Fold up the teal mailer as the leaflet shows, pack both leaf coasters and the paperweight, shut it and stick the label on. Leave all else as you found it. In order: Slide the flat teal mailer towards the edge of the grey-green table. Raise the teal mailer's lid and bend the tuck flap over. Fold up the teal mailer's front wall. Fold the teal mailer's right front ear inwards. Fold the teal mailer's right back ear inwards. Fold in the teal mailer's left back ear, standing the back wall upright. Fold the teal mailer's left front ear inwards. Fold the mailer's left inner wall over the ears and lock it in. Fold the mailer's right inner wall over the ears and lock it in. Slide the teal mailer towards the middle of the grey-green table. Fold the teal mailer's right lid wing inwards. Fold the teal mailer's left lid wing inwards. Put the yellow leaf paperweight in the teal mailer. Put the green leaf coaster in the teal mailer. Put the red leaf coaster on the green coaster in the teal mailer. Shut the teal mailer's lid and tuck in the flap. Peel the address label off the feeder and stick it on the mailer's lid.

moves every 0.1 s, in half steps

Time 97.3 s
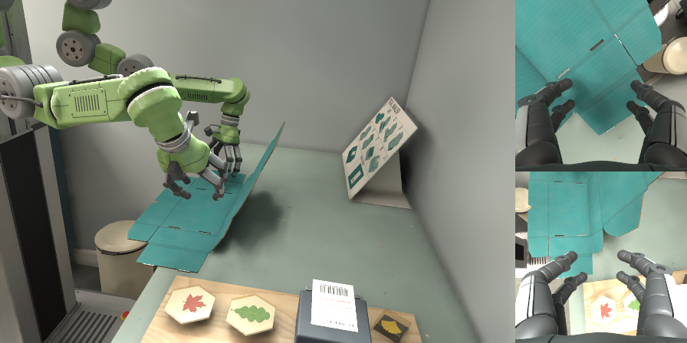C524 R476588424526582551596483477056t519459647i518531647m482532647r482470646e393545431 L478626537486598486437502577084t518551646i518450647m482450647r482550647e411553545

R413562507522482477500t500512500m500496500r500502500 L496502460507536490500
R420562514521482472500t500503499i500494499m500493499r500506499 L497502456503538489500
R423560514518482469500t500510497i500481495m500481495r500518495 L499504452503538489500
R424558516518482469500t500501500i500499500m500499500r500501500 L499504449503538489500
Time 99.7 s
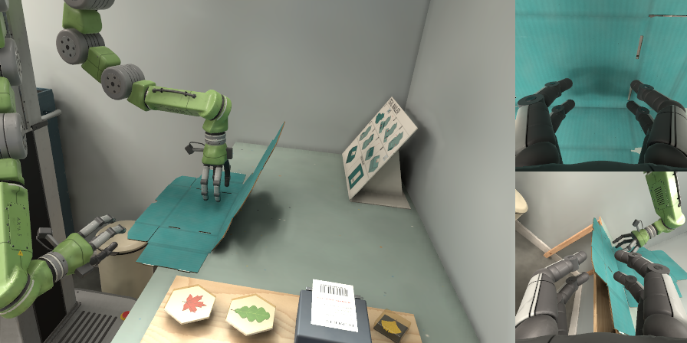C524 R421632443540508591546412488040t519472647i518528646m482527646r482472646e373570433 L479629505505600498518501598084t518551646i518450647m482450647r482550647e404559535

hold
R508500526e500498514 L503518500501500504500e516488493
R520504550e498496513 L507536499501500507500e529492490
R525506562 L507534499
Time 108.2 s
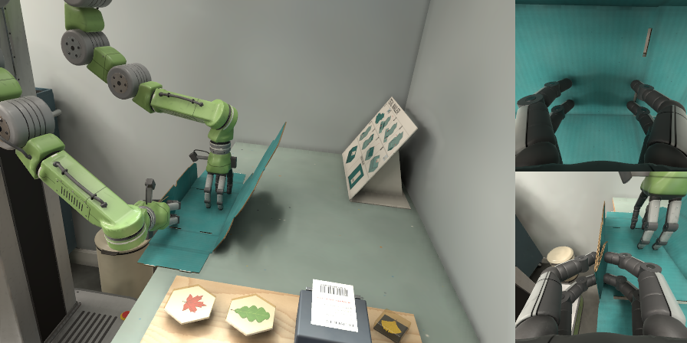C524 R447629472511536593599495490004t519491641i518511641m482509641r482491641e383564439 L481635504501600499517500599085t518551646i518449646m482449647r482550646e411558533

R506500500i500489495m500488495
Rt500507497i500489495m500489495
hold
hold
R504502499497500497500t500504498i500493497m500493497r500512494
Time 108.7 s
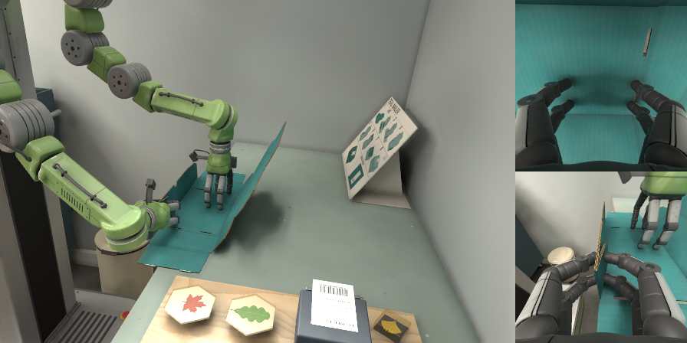C524 R447629472510536593599496490004t519491642i518511641m482509641r482492641e382565440 L481635504501600500517500599085t518551646i518450646m482449647r482550646e411558532

R506502497496498496500t500501500i500499500m500499500r500502500
R506500497496498496500t500499500i500501500m500501500r500499500
R504502496496498496500t500499500i500501500m500502500
R503502497496498496500t500498499i500502500m500502500r500500499
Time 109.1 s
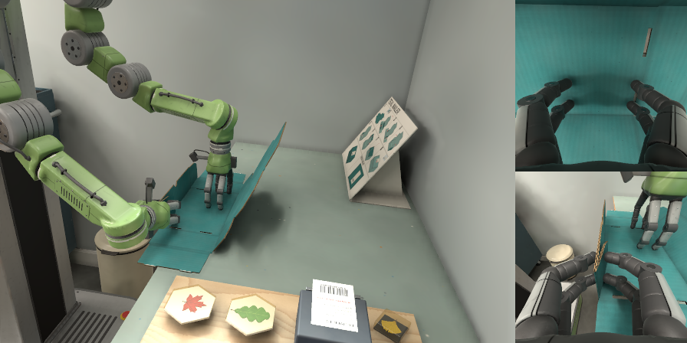C524 R447629471511538592599493491007t519489642i518512641m482510641r482489642e381565440 L481635504501600500517500599085t518551646i518449646m482449647r482550646e411557532

R503502494496498496500t500498500i500502500m500503500r500499499
R499500482494498497500t500491501i500510502m500510502r500491501
R494500464493498496500t500487503i500515504m500512503r500486503
R493500449493498496500t500485504i500517505m500512504r500486504 Lr500503501
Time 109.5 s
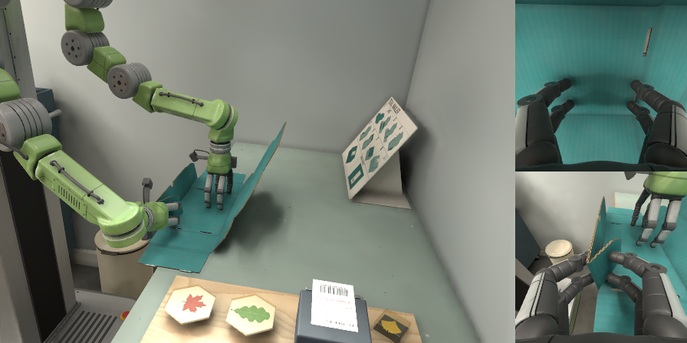C524 R447629469511541591599490493021t519482643i518519643m482516643r482483643e381565440 L481635504501600500517500599085t518551646i518449646m482449647r482550646e411557532

R491502440493498498500t500489503i500510503m500508503r500492503 Li500493501
R490502433494498500500t500497501i500503501m500505502
R494502429494500500500t500502500i500498500m500503501
R522498433494512505500i500497500
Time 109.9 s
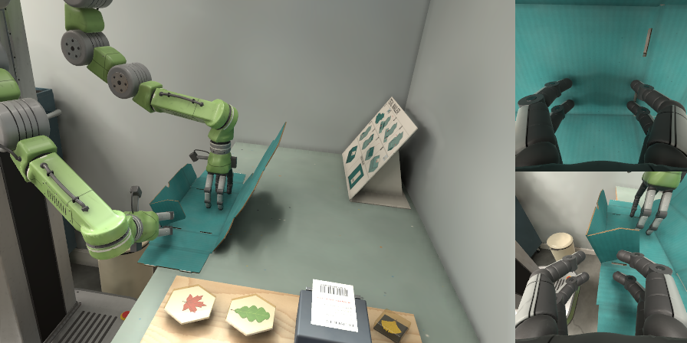C524 R444629455511544589599488494045t519470646i518531646m482526646r482472646e383563436 L481635504501600499517501599085t518551646i518450647m482449647r482550646e411557533

R550494439493526512500
R564492443491534517500
R568494444491536517500
R572494449491536517500
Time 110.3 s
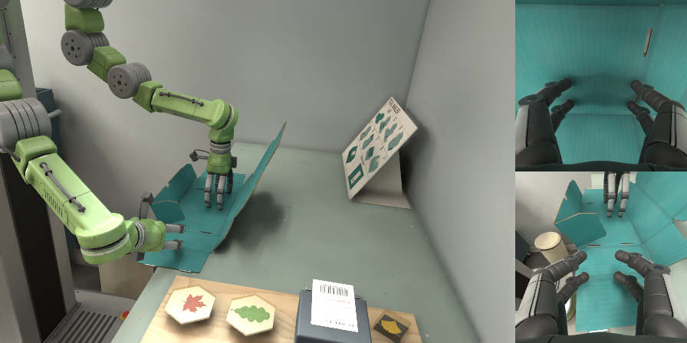C524 R456628441525551582596497473040t519472646i518528646m482527646r482472646e386562431 L481635504501600499517501599085t518551646i518450647m482449647r482551646e411557533

R577492453491536517500
R582492459489536518500 Li500492500
R586494463491536520500
R587494468492536518500
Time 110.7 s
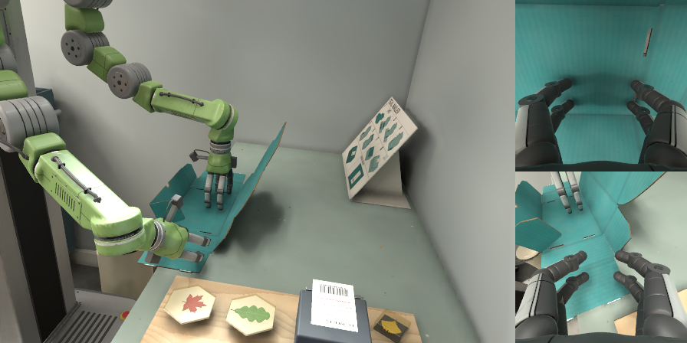C524 R473627431537559571586507450040t519472646i518528646m482527646r482472646e392560428 L481635504501600499517501599085t518551646i518450647m482449647r482550646e411557533

R586496472492536518500
R580504477492536521500
R576510484494534522500
R571512488496534523500
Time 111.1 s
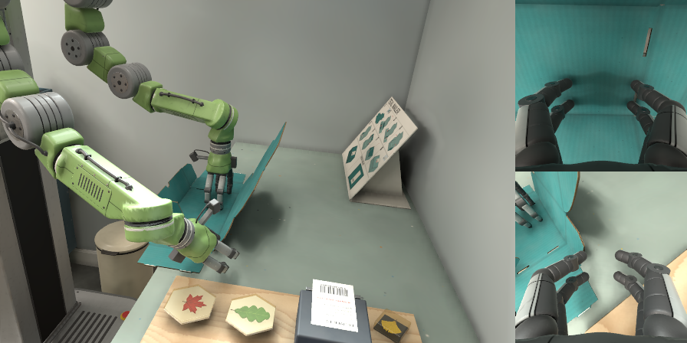C524 R489627425543568559570516430040t519472646i518528646m482527646r482472646e401557426 L481635504501600499517501598085t518551646i518450647m482449647r482551646e411557533

R565512488496532523500
R543508493497522514500
hold
hold
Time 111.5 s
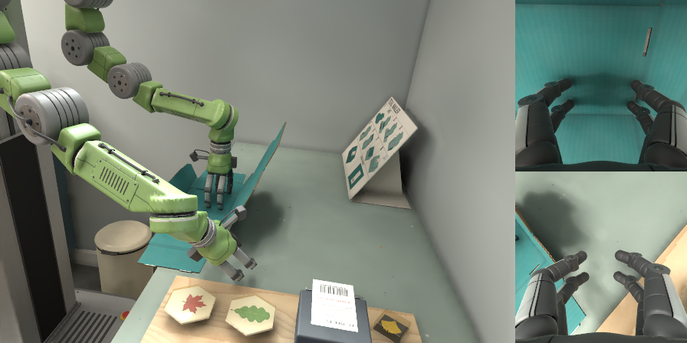C524 R498629423544573551556522420040t519472646i518528646m482527646r482472646e408554425 L481635504501600499517500598085t518551646i518450647m482449647r482551646e411557533

hold
hold
hold
R503504503 Li500492499
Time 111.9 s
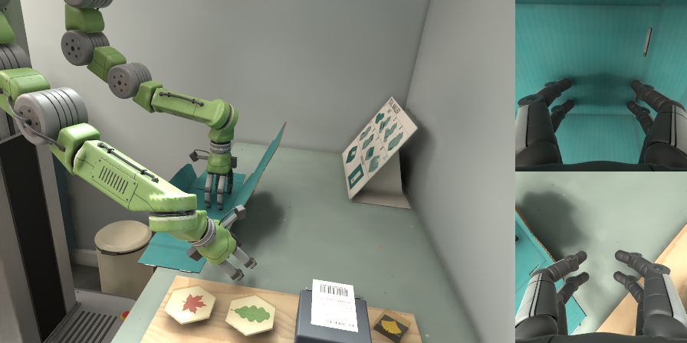C524 R498629423545573551556521420040t519472646i518528646m482527646r482472646e407554425 L481635504501600499517500598085t518551646i518450647m482449647r482551646e411557533

hold
R500502503
Li500492500m500501500
Li500495500
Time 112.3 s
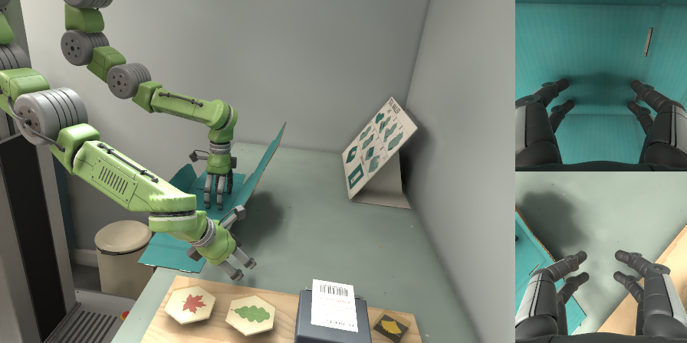C524 R498629423545573551556521420040t519472646i518528646m482527646r482472646e407554425 L481635504501600500517500598089t518551646i518446646m482450646r482551646e410558533

R504502507500498500500t500497500i500503500m500504500r500497500 Li500496501m500500501
R510502537506492495500t500491500i500508500m500509500r500491500 Li500497501
R512502565509484489500i500508500m500509500
R491502561509476483500 Li500498501
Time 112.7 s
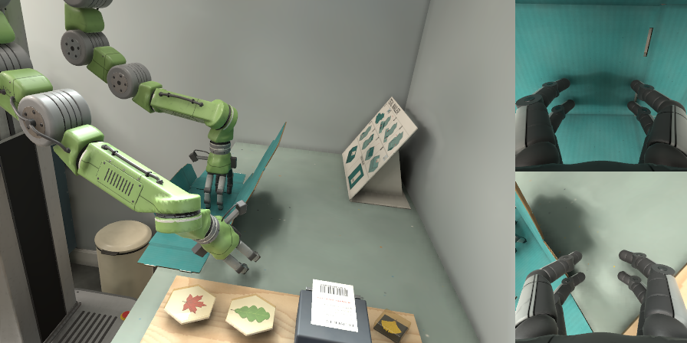C524 R499629432544569557564521426055t519464646i518535646m482535647r482470645e408555426 L481635504501600499517500598088t518551646i518447646m482450647r482552646e410558533

R468500539508472479500
R452506534509470478500r500489502 Li500498500r500500501
R451508538511472479500r500486502 Li500498500m500498500
R449510548512476483500r500488501 Lm500497500r500498501
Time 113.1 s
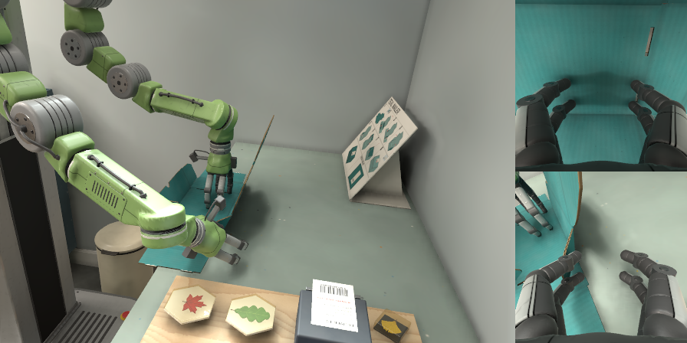C524 R489629438541558571580514442056t519465646i518536646m482537646r482462647e404558427 L481635504501600499517501598087t518551646i518447646m482451647r482553646e411558533

R454508554512482486500t499498500r500493501 Li500499501r500498502
R475504556510492496500r500501500 Lm500497500r500498502
R498504559511502506500r500504500 Li500501501
R511504561511506506500t500497501 Lr500498502
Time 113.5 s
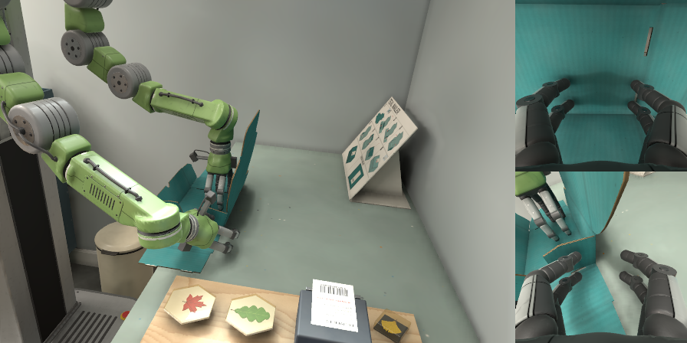C524 R486629450539552576582518446056t518464646i518536646m482537646r482461647e400561431 L481635504501600500517500598088t518551646i518447646m482449647r482552647e411558533

R514504558510504502500 Li500502501
R515504557509500497500 Li500502501
R512502554507500496500 Li500503501r500497501
R507502534506500497500
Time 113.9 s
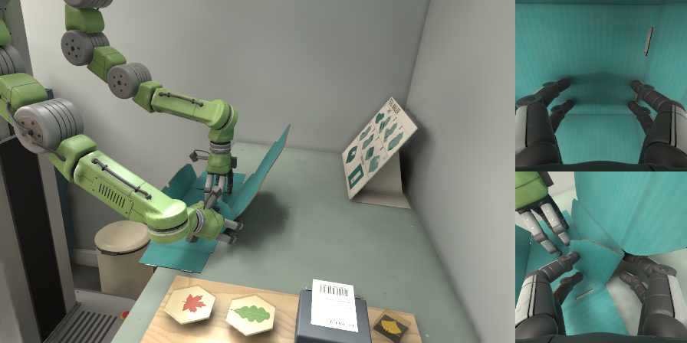C524 R488630462540547579582520447059t518462647i518536646m482537646r482462647e400562434 L481635504501600500517500598088t518551646i518447646m482449647r482552647e411557532

Li500504501
Rt501500500 Lr500496501
R501502501 Li500505501m500500501
Rt500503500i500497500m500497500r500503500
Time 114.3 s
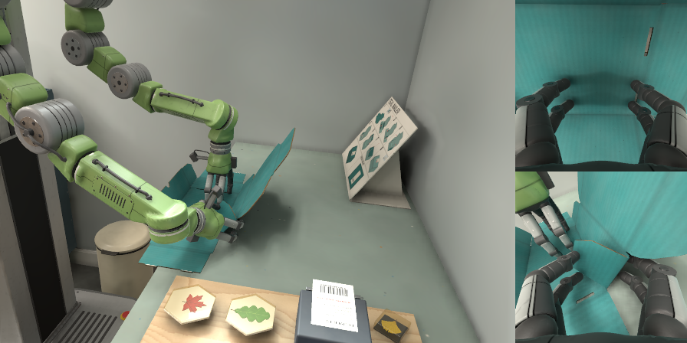C524 R488629462540546579583520447058t519462647i518536646m482537646r482463647e400562435 L481635504501600499517500598088t518551646i518447646m482449647r482552646e411558532

R498502504500496494500t500508500i500492500m500492500r500509500 Li500506501r500495502
R496502507500492489500t500512500i500488500m500488500r500512500 Lm500501500
R496502507500490486500t500513499i500496500m500488500r500512499 Lr500494502
R496502507503490486500t500513500i500502500m500488500r500513500 Li500507501
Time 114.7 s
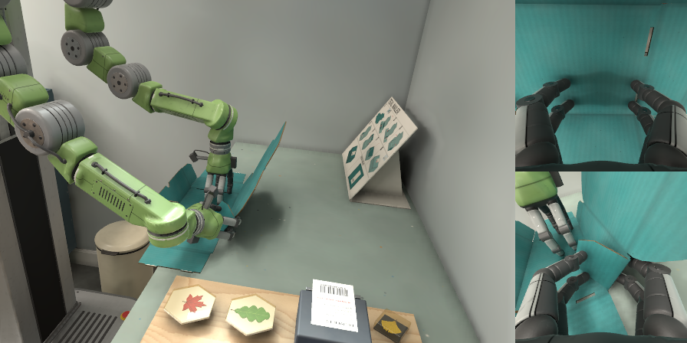C524 R487629463539542582587513452040t519475647i518530647m482525647r482475647e401563434 L481635504501600499517500598087t518551646i518447646m482449647r482553647e410558533

R496502507502488487500t500504499i500493499m500495499r500506499
R496502507502490487500t500508496i500480495m500487495r500514495 Li500507501r500493501
R494502508500490486500t500513493i500470490m500478490r500522490
R493502510500490486500t500514495i500474491m500479491r500520491 Li500508501r500492501
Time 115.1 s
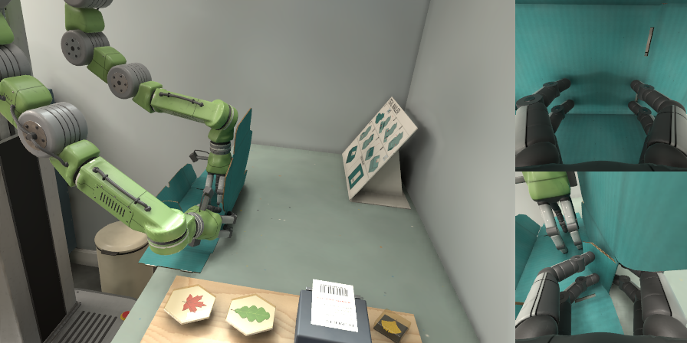C524 R486629464537537585591504459009t519487642i518512641m482513643r482493640e402564433 L481635504501600499517500598087t518551646i518448646m482449647r482553646e410558532

R493502510502488487500t500511496i500484494m500480491r500514493
R491502508503488489500t500508497m500479490r500511495 Li500509501r500491502
R494502508502494493500t500508496i500487495m500477488r500513493
R495502510500498497500m500478489 Lr500490502
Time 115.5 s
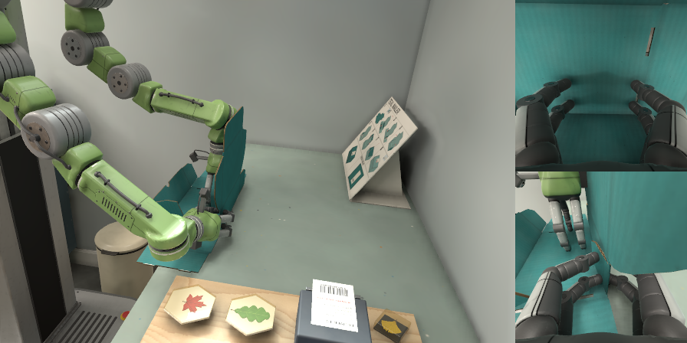C524 R485629464534534588593499464004t519491641i518511642m482512642r482495640e405564432 L481635504501600499518500598086t518551646i518449646m482450646r482553646e410558533

Rt500506497r500514492 Lr500489501
Ri500486494
Li500509501r500488501
Rr500515492 Li500509502r500487502
Rt500504498i500490496m500484492r500511494
R498502507500500503500t500501499i500496499m500494498r500504498 Lr500486502
R497502506498502504500t500499500i500501500m500501500r500499500
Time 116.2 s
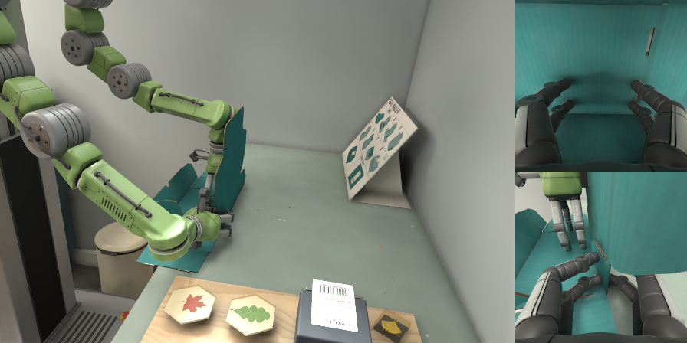C524 R485629464534534588593499464004t519491641i518511642m482512642r482495640e405564432 L481635504501600499518501598086t518551646i518448647m482449647r482553646e410558533

R496502504498502504500t500499500i500501500 Li500510501r500485501
R497502503498502504500t500498500i500501500m500501500r500497500
R499502501498502504500i500501500m500500499r500497501
R500502497497502506500t500493502i500505501m500504501r500491503 Li500511501m500501500r500485501
